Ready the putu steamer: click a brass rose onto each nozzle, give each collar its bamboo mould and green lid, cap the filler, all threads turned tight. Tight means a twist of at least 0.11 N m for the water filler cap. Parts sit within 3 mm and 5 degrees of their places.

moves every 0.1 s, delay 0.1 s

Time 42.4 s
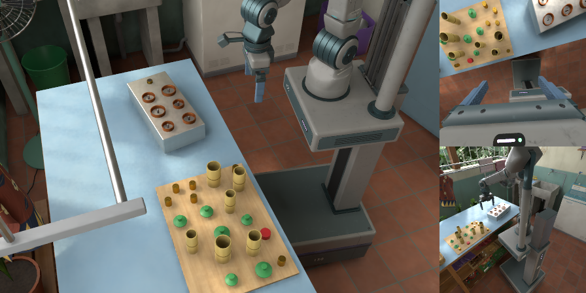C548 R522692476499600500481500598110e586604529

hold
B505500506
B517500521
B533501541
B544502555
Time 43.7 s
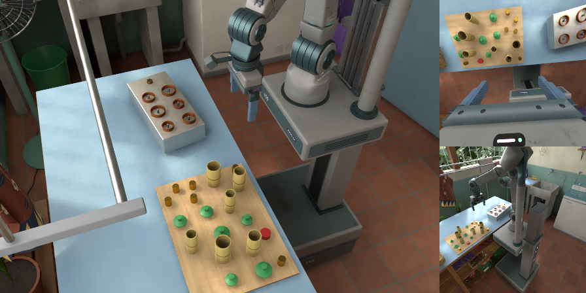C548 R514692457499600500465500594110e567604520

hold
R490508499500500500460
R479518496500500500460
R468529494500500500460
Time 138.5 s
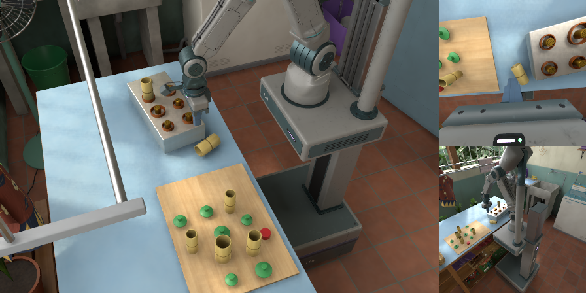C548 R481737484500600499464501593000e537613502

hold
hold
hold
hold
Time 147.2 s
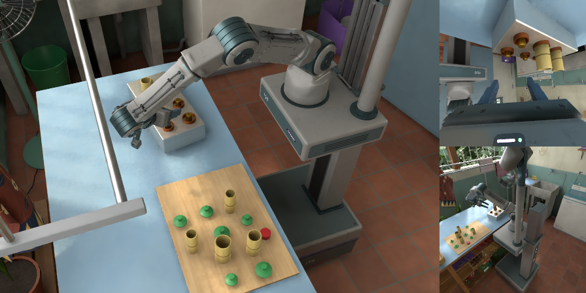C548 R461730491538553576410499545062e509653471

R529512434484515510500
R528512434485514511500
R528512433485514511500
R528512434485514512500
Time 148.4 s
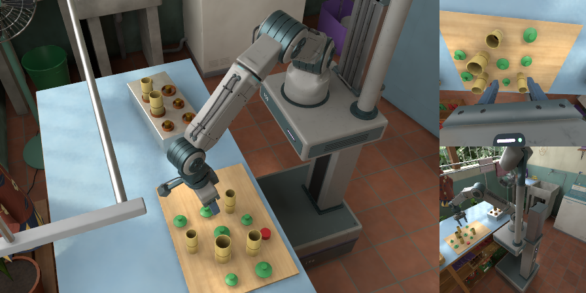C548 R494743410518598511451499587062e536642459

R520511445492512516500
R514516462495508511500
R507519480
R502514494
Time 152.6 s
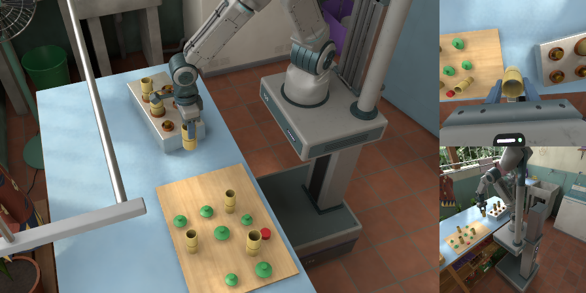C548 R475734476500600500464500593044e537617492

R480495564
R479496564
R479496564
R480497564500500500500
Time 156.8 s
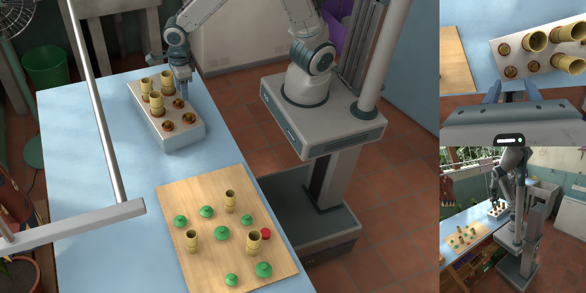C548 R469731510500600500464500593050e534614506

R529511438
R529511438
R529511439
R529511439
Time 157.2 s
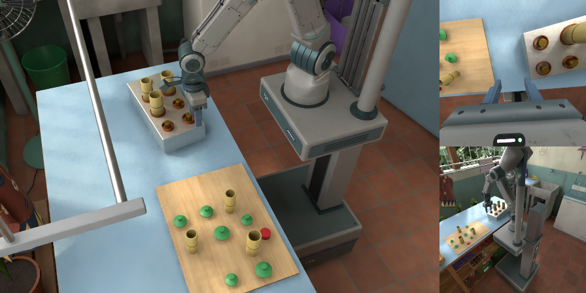C548 R481736485500600500464500593050e540614498

R528511439500500500500
R528511439
R528512439
R528512439
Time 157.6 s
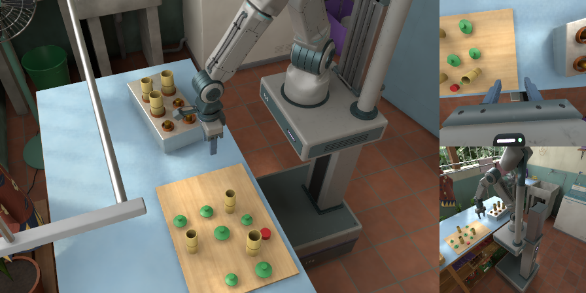C548 R493740460500600500464500593050e545616487

R527512441e513515466
R525514446
R519518461
R510519477
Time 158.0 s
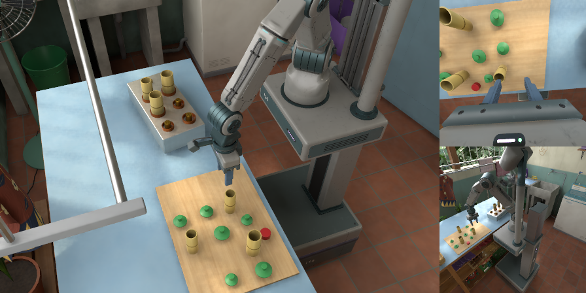C548 R504746435500600500464500593050e550622473

R503512491
R501505498
hold
hold
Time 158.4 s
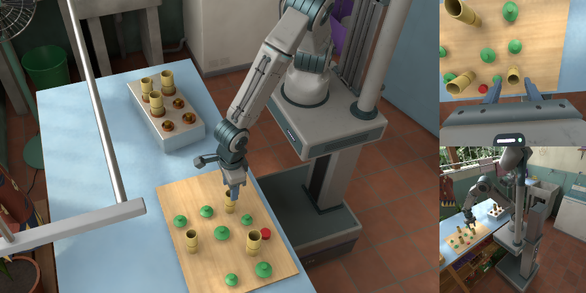C548 R507751429500600500464500593050e550626468

R499511501
R500522502
R500525502
R499519500
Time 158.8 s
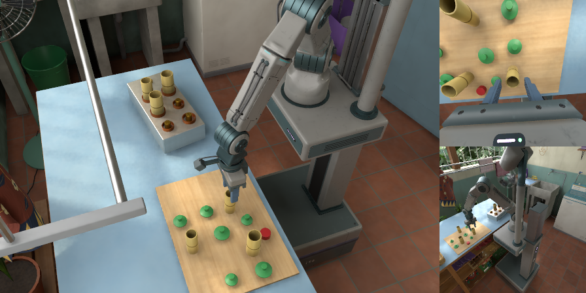C548 R507755430500600500464500593050e548628466

R500510500500500500500
hold
hold
R500499500500500500460
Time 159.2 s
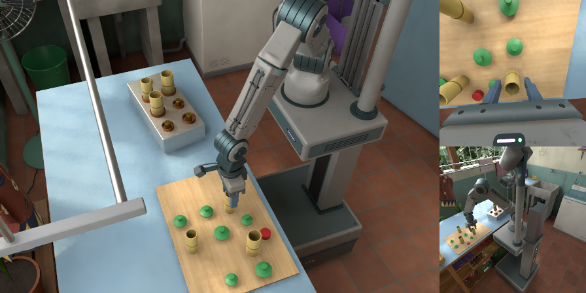C548 R507761430500600500464500593050e546631464

R500500500500500500460
R500500500500500500467
hold
hold
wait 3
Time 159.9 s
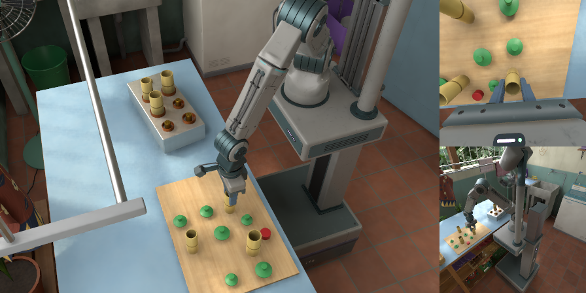C548 R507760430500600500464500593032e546631464

R496491508
R492482518
R485475533
R480475545
R476476553
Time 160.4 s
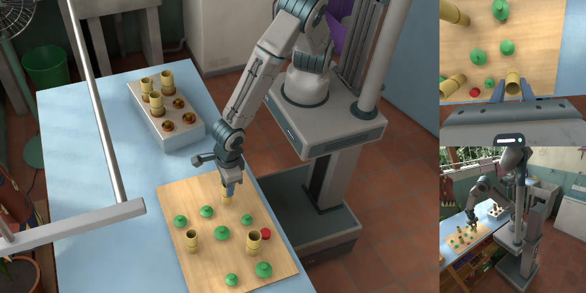C548 R504755436500600500464500593032e546626470

R475479556
R474481557
R474482557
R474483558
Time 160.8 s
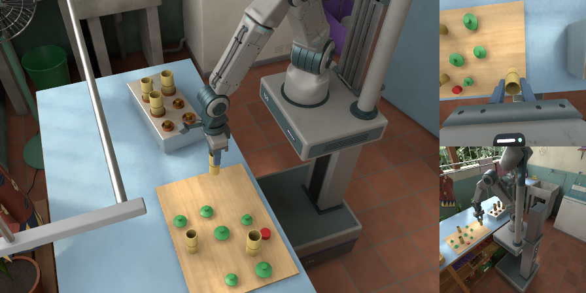C548 R494746459500600500464500593032e542618485

R474484558e495491527
R474484558e494493524
R474485557e493495524
R474486558500500500500e491497523
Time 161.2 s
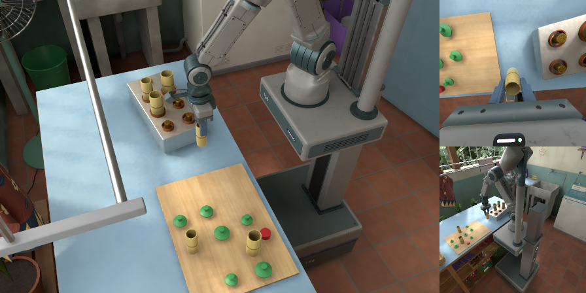C548 R483739483500600500464500593032e539614497

R474487558
R474488558
R474490558
R474493557
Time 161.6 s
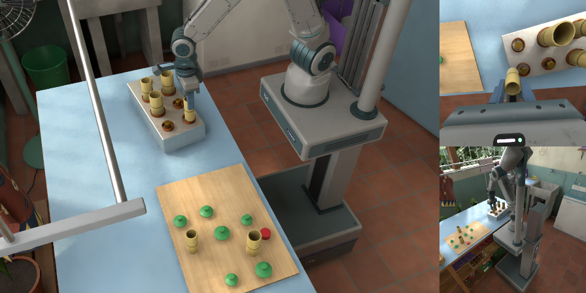C548 R473733506500600500464500593032e535613506

R476497553
R482504540
R488510526
R494508512
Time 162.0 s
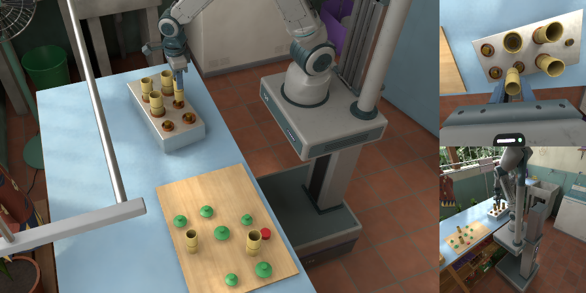C548 R463732528500600500464500593032e527616512

R498503504
hold
hold
hold
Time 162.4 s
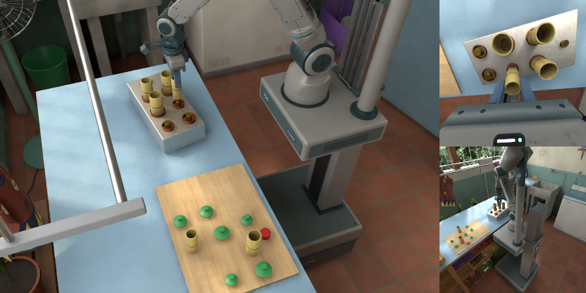C548 R462734531500600500464500593032e525617513

hold
R500506500
R500513500
R500517500
R500517500
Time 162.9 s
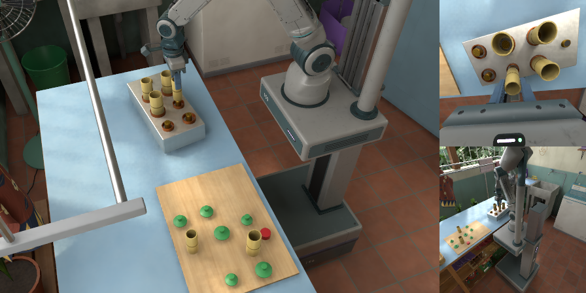C548 R462737531500600500464500593032e523618513

R501515500
R501512500
R500508500
R500506500500500500514
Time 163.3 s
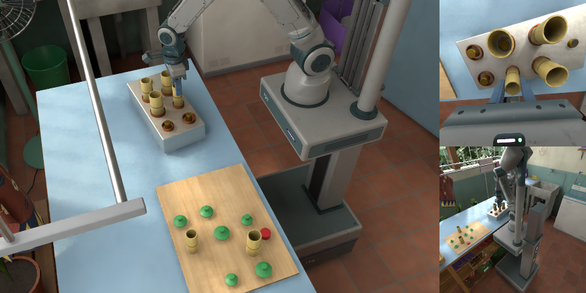C548 R462743531500600500464500593032e519621513

hold
hold
hold
hold
R500500500
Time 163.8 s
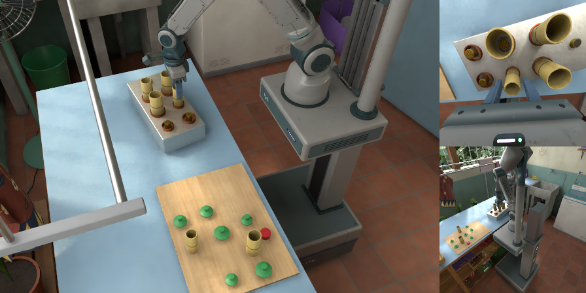C548 R462744531500600500464500593046e518621513

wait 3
R500486500
R500470498500500500504
R501458489
R503457476
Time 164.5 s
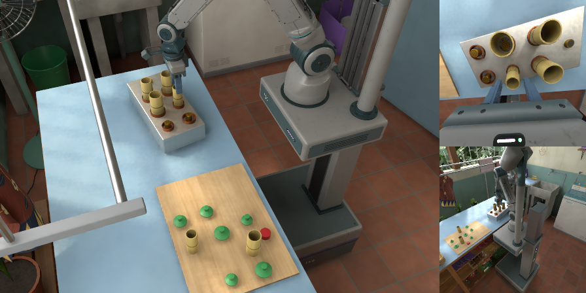C548 R462737530500600500464500593050e522619513

R505472456
R508491441e517496478
R510505432
R509510430
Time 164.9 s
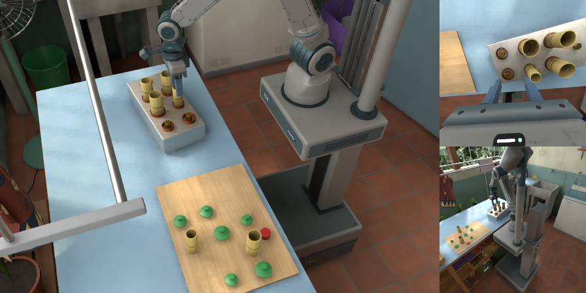C548 R464728511500600500464500593050e532614508

R510511431
R509511432
R510511431
R510511431
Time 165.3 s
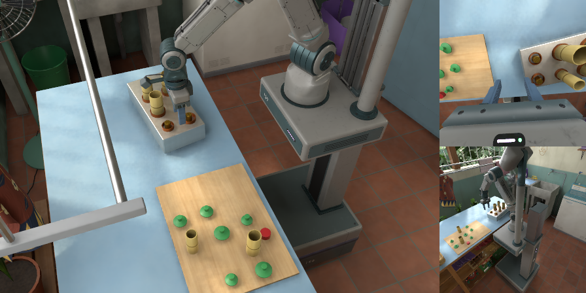C548 R468732483500600500464500593050e534616497

R510511431
R509511431
R509511432e502519463
R509511432
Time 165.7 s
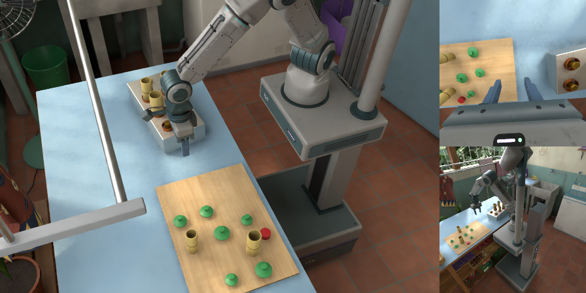C548 R472736454500600500464500593050e534622484

R509511431
R509512431
R509512432
R510512432
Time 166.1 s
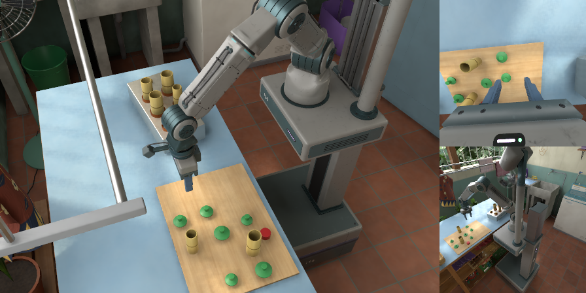C548 R476741426500600500464500593050e535632469

R509512434
R508514439
R506518456
R503519475
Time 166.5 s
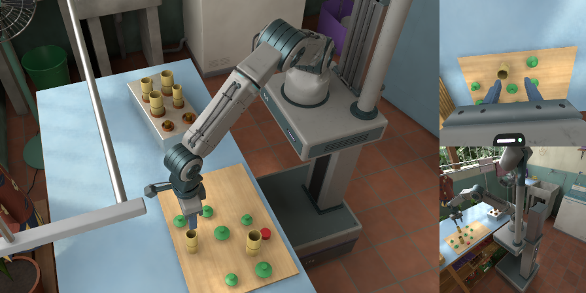C548 R480746400500600500464500593050e535646456

R501513490
hold
R500500500500500500500
hold
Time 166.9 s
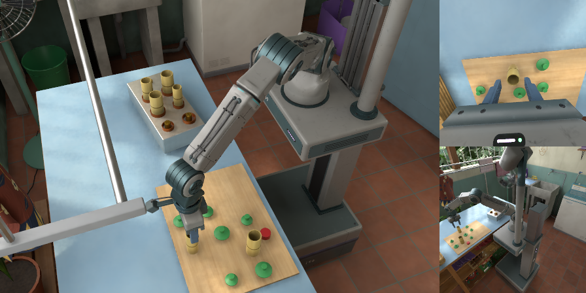C548 R481751395500600500464500593050e535652452

hold
R499511501
R499522501
R499525501
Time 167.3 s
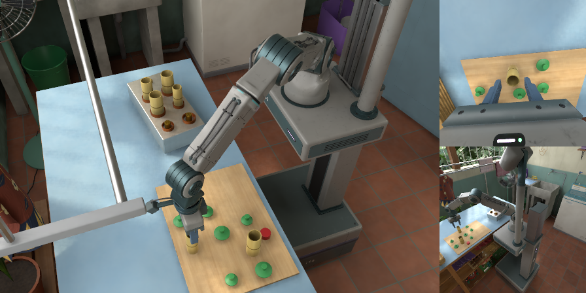C548 R481754396500600500464500593050e534653451

R500518500
R500510501
hold
hold
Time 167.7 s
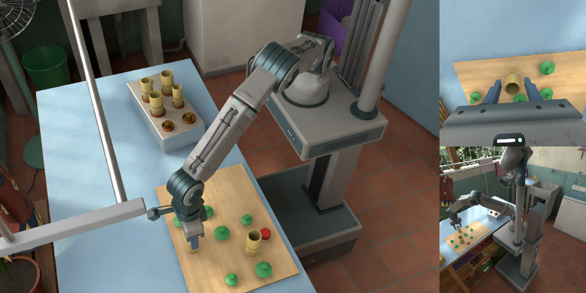C548 R480760396500600500464500593050e533657450

R500499500500500500460
R500499500500500500460
R500500500500500500467
hold
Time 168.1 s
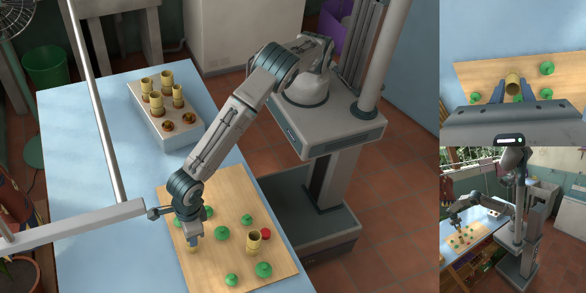C548 R480760396500600500464500593032e533657450

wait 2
R499489507
R497479516
R493472530e503471517
R490474542e502468521
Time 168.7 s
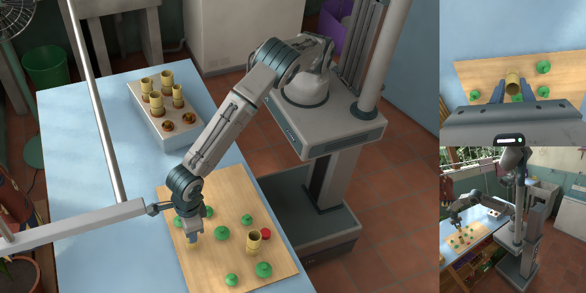C548 R480756398500600500464500593032e533653452

R488478549e500468525
R488481552
R488484553
R487485553
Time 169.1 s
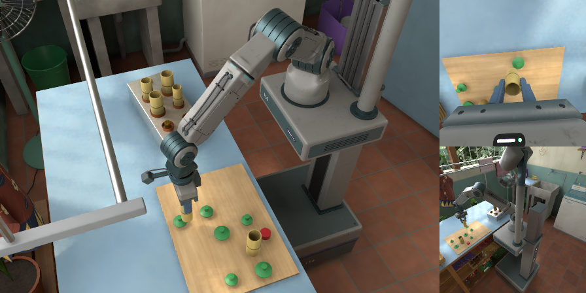C548 R475747417500600500464500593032e533640462

R487486554
R487487554
R487488554
R487489554500500500500
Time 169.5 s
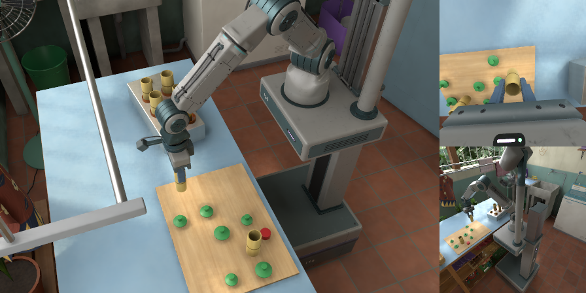C548 R470741439500600500464500593032e531630473

R487490554
R487490554
R487490554e497490522
R487491554
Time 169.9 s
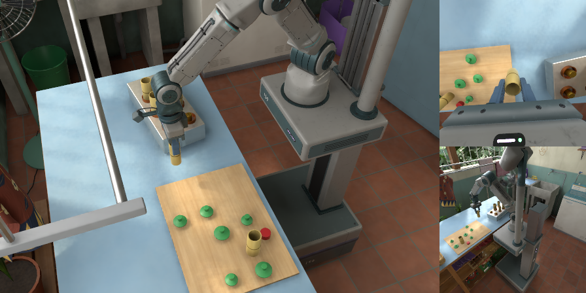C548 R465737461500600500464500593032e529624485

R487492554
R487493554
R487494553
R488496551
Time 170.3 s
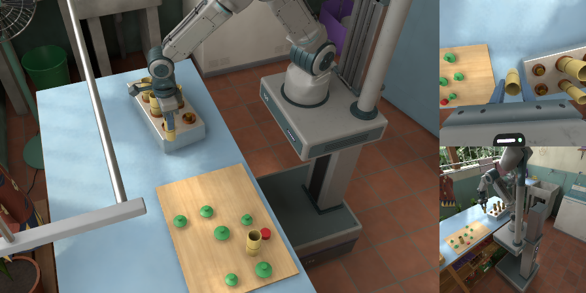C548 R459734484500600500464500593032e527621494

R491501542500500500500
R493505530
R496505515
R498502505
